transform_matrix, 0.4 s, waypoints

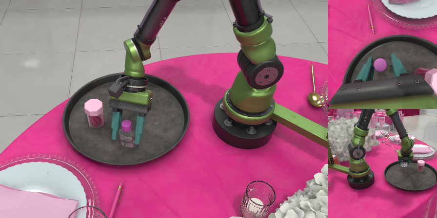R 264 -189 805, 47 23 -85, 45 -90 0, 49. Camera 638 221 1475, -55 -43 -72, -64 77 2
matrix: 0.763 0.445 0.469 0.264 0.379 -0.895 0.234 -0.189 0.524 -0.001 -0.852 0.805; gripper: 0.049

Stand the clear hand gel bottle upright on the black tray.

matrix: 0.763 0.446 0.469 0.264 0.380 -0.895 0.233 -0.189 0.524 0.000 -0.852 0.798; gripper: 0.080
